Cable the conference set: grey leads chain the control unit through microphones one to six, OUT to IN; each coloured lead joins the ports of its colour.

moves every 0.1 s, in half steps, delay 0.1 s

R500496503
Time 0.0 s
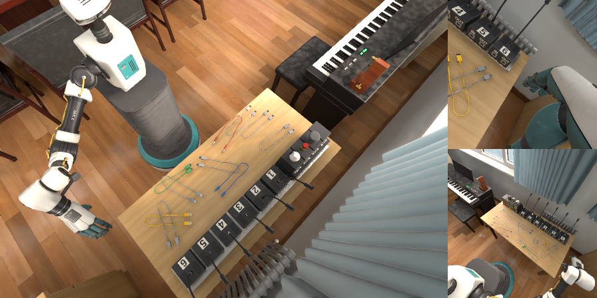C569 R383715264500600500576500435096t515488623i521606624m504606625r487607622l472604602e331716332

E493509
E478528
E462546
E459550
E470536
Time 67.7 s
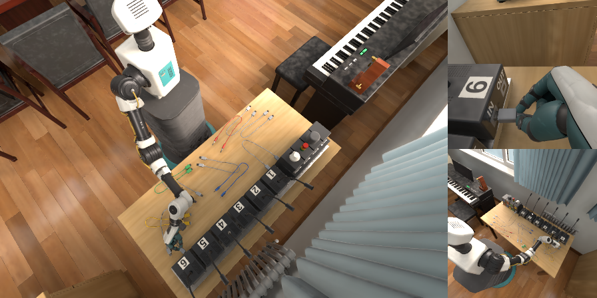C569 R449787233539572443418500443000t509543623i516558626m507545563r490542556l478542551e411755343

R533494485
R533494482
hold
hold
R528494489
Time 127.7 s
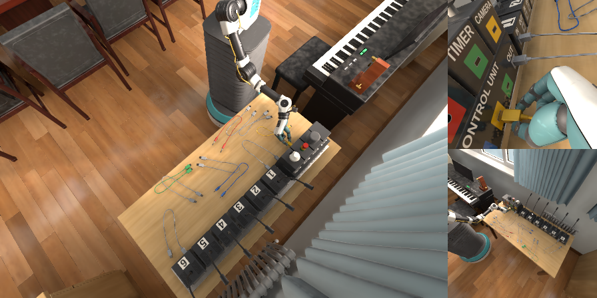C569 R595788373556556439422511439004t511533624i516559626m507545563r490543556l478542551e534761476

R503494494503502497500
Rt509528489
hold
hold
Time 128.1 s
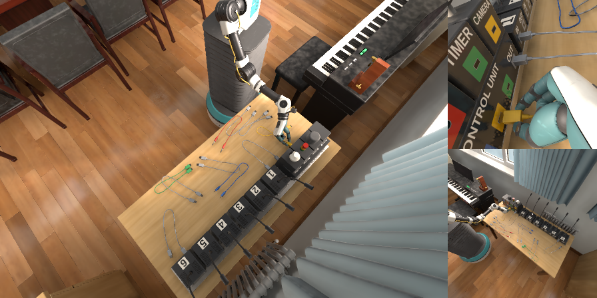C569 R595787372556556439421513439003t509533624i516559626m507545563r490543556l478542551e534760476

R506496497500502497500
R509494497502506496500
R511494495503510494500t512527489i505472487
R513492493504512493500
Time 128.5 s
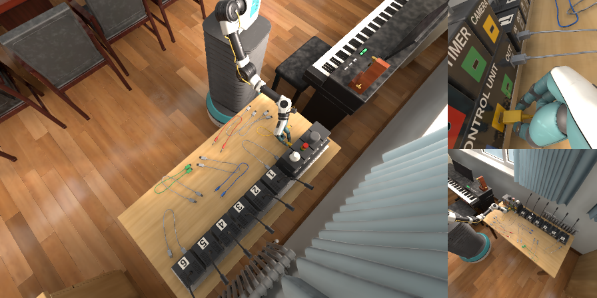C569 R595788372555556438420515442003t509534624i516559626m507545563r490543556l478542551e536760475

R514492492506514492500
R516492490504514490500
R519492488504514490500
R519492488504514490500t510526490
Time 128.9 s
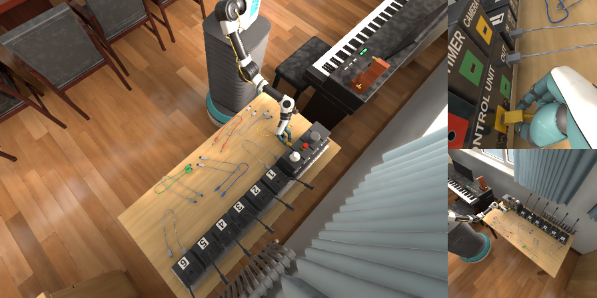C569 R595787372552556435416521451002t507535623i515560626m507545563r490543556l478542551e540757474

R520492489503512492500
R519492491502510493500
hold
R516492490
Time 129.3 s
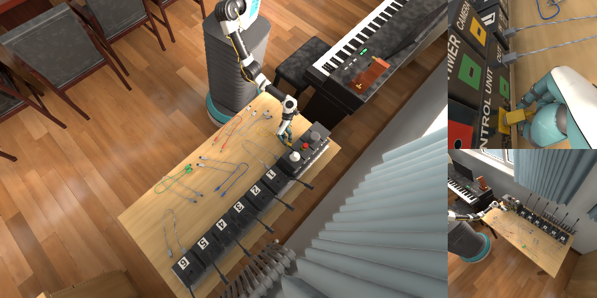C569 R596787371549556433413526457000t504538621i515562627m507545563r490543556l478542551e542755473

hold
hold
hold
R513496493496492501500
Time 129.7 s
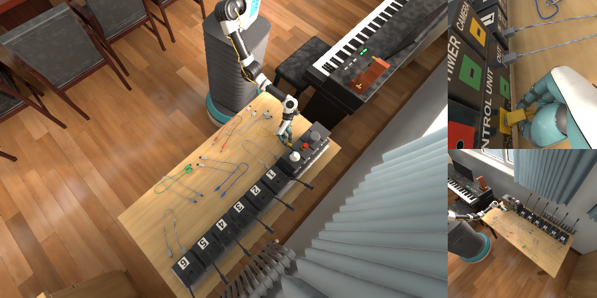C569 R596787371549556433413526458000t504539621i515562627m507545563r490543556l478542551e543755473

R509496495493484507500
R507498496491480511500
R506498497491480511500
R504498499490480510500
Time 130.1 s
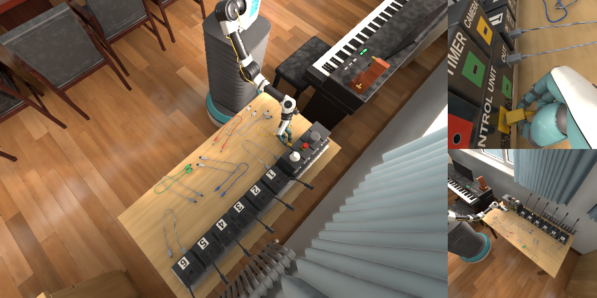C569 R596787371553556436417519448000t506538622i515562627m507545563r490543556l478542551e539757474

R501498501490478510500
R500498503490478510500
R500498503490480510500t509523491
R500498503493486507500
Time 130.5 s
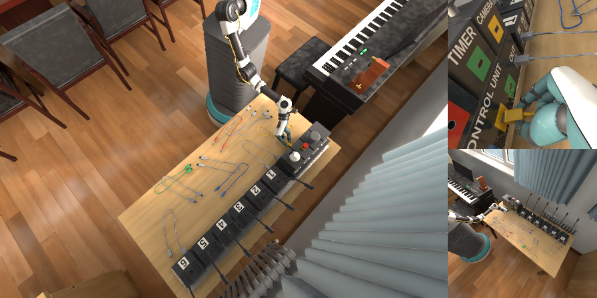C569 R595787372557556440423511437002t509536623i515562627m507545563r490543556l478542551e534760475

R501498501
Rt505524490
hold
hold
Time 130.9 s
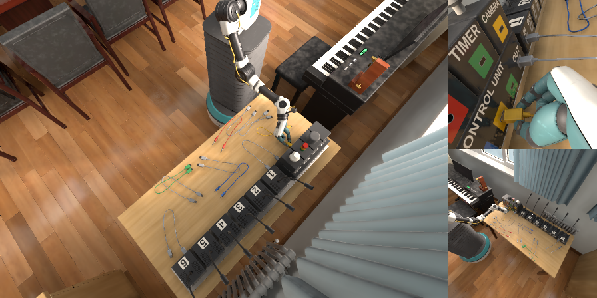C569 R595787372558556441425509435002t509536623i515562627m507545563r490543556l478542551e533761476

Rt503513496i503484495
Rt501500500i500499500
Rt501498500i500502500
Rt500497500i499503500
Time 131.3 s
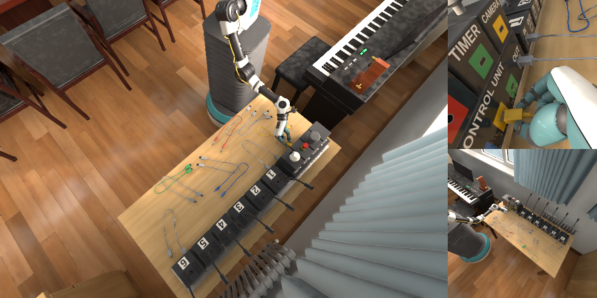C569 R595788372558556441425509434005t509534623i515564627m507545563r490543556l478542551e533761476

hold
hold
hold
Rt503500501i500499499m500499505r500498504l501498502
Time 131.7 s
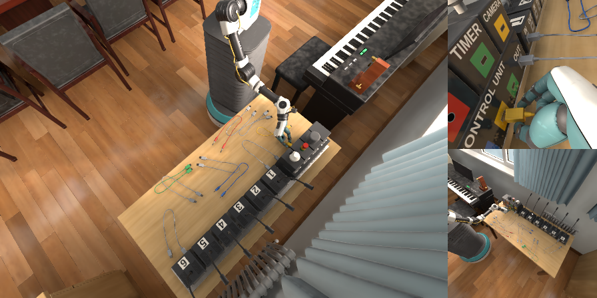C569 R596788372558556441425509434008t509533623i515565627m507545563r490543556l478542551e533761476

R497496503499502501500t504499501i500498499m500499504l501498506
R497496506496502504500t504499501m500498505r500497504
R497496508494504506500m500498504r500498503
R496496510493504507500m500499503r500500502
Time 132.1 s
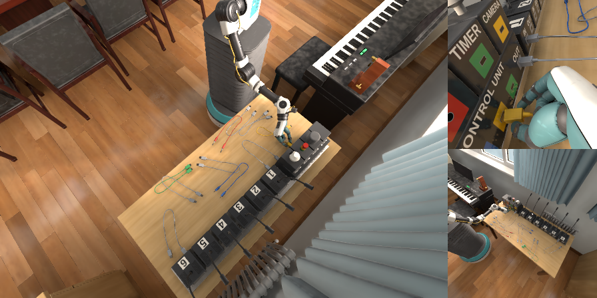C569 R595788372556556439424506435007t513531624i515564626m507542569r490540561l479539557e533761476

R496496510494504506500r500500502l500500501
R496496507494502506500m500501501r500501501
R497496506496502504500r500501501
Rm500501501
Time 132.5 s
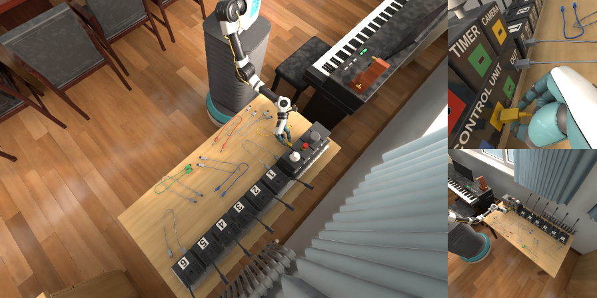C569 R594788373553556436423501437007t513531624i515564626m507542570r490540563l478540558e534761477

Rr500500501
Rm499501501
hold
Rt502505500i501492499m500501503r500500503l500500502
R498496504
R497496508500498500500t501501500i500497499
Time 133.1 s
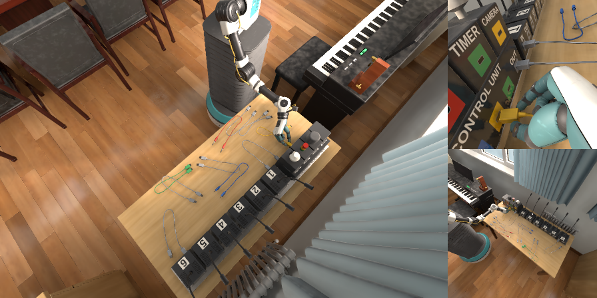C569 R594788373553556436422500437006t514532625i515562626m506544573r490540565l478539559e534762477

R497496508t501505498i501494498m500500499r500500499l501500499
R496496510500498500500i501495498m500500497r500500497l501500498
R494498508t500507498i501494499l500500497
R494498508m500500497r500500497
